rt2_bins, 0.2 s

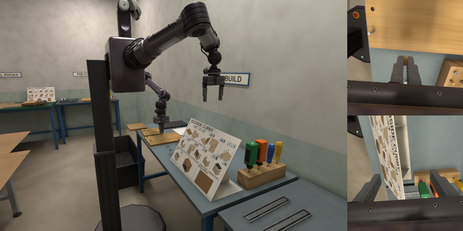R 445 -292 412, 0 0 -100, 100 0 0, 90. L 314 147 107, 0 0 -100, 100 0 0, 6. Base. Camera -139 -1062 556, 40 88 -24, 91 -42 0

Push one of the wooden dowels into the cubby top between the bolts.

0 128 128 128 128 128 128 46 102 155 121 128 128 128 254 128 128 128
